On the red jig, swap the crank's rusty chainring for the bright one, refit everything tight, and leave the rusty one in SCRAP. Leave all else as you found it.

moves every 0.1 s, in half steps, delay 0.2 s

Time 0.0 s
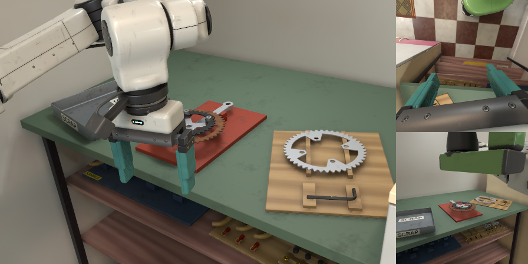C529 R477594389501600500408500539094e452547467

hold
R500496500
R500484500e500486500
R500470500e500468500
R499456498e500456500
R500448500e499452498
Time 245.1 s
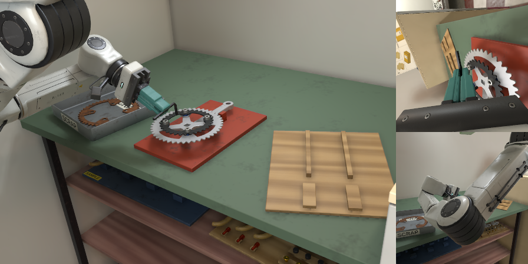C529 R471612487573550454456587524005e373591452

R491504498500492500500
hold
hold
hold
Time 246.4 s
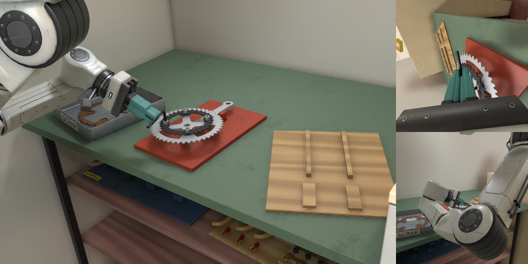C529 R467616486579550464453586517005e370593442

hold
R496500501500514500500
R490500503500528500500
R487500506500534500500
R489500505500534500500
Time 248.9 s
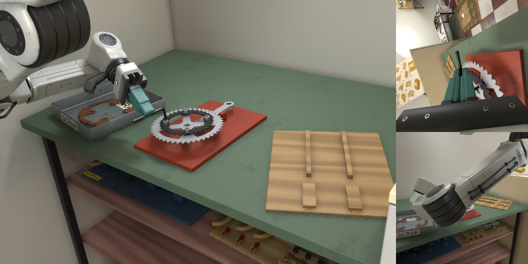C529 R462614489550550429467586538005e379584468

R530484523500480500500e501498502
R546494536500476500500e512502511
R554500542500474500500e519508513
R552500541500474500500e518512511
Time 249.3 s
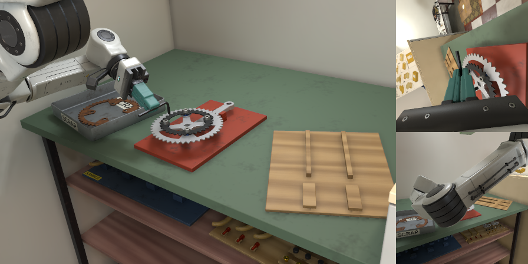C529 R465612491556550434464586535005e378584468

R538504530500478500500e512512505
R524506518500486500500
R511504509500492500500
hold
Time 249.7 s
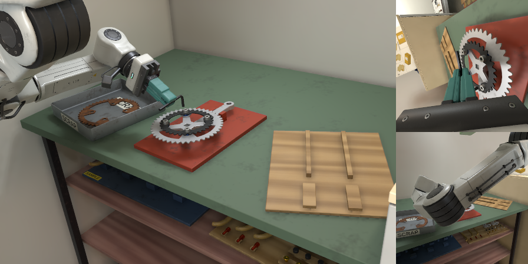C529 R476612500567550445458586528005e382586470

hold
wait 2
R499506498
R502512499500498500500
R502512499
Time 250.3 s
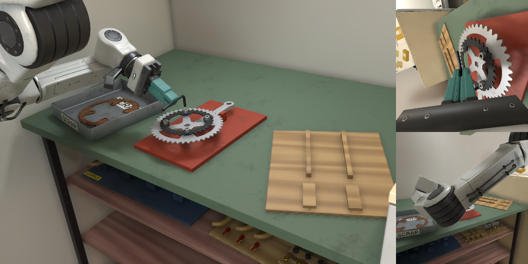C529 R477613501568550447457586527005e382586470

R500508500
R500508500
R500508500
hold
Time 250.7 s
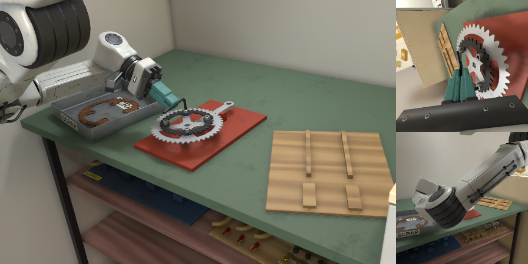C529 R477615501569550447457586526005e382587469

hold
hold
R494500502500514500500
R491498505500528500500
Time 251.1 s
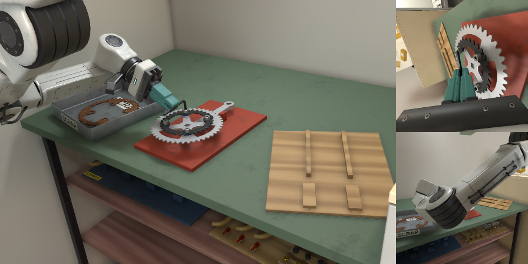C529 R477616501569550447457586526005e383588469

R490498509500536500500
R490498509500536500500e537468556
R490500509500536500500e539468553
R490500509500536500500e542470550
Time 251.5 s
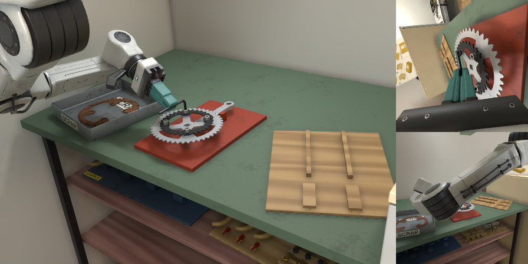C529 R475616502557550435463586534005e387585476

R491500511502538499500
R491500511502538499500
R493500510500538500500e550464548
R493498512500536500500e547456547
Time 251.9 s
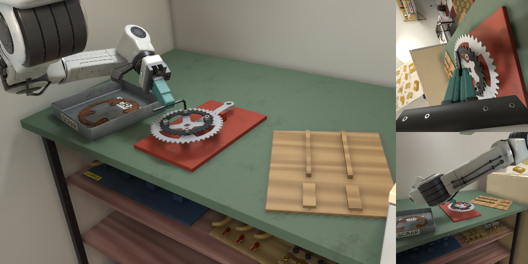C529 R473616504538550422473587542005e396579486

R496498507500524500500e532468530
hold
hold
hold
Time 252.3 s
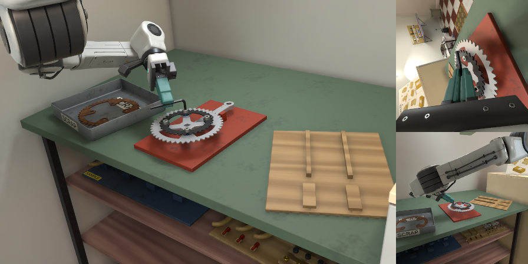C529 R473616506523549416481587546005e404572494

R501498498502492499500e484492496
R504496493500482500500e468488491
R503496495500484500500
R501494498
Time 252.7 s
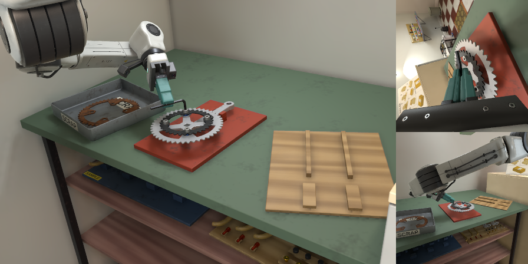C529 R473616505525550417479586546005e403571494

R500492500
R500490500
hold
hold
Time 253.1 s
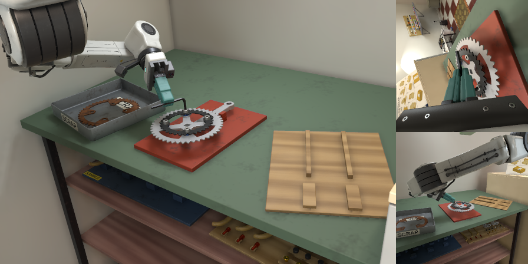C529 R473615505530550419477587545005e400570493

hold
R502490499500492500500
R505482496500482500500
R510486485500472500500
R514494471500466500500e443516456
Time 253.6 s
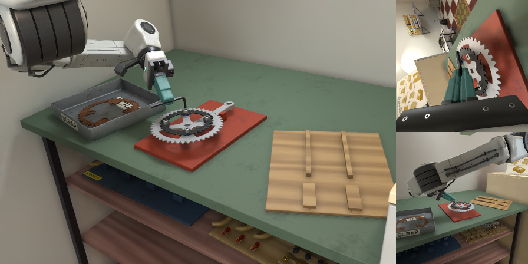C529 R473614505531550419476587544005e399570493

R516496464500464500500
R516498462500462500500
R518500461498460501500
R516498462498462499500
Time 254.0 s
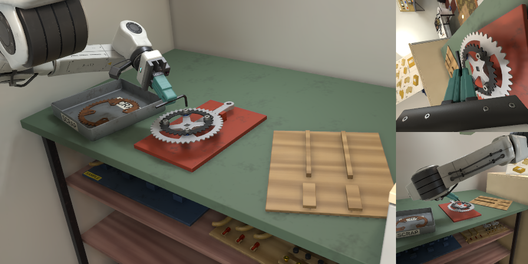C529 R476612500549550428467586538005e388573484

R516498462499462498500e453524432
R516498462500462500500
R514498463500462500500
R515500464500462500500
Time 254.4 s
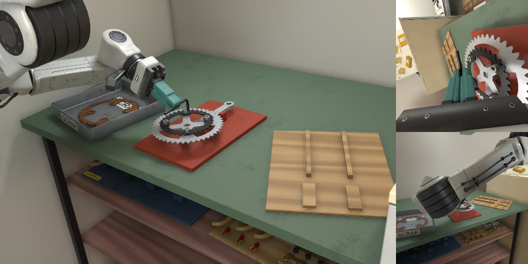C529 R479612492567550445458587526005e377579470

R515500464500462500500
R514500463500462500500e467508430
R512500463500462500500
R511498466500462500500
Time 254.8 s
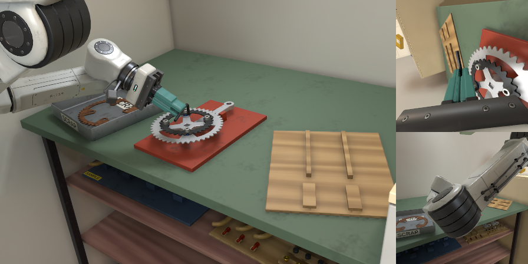C529 R483612484580550466452586514005e369583455

R511498466500464500500
R509500468500466500500
R506504477500472500500
R505506488500480500500
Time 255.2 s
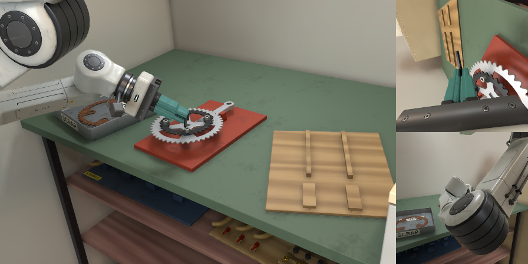C529 R485612476586550489450587500005e363584441

hold
hold
hold
R498500501500500500500
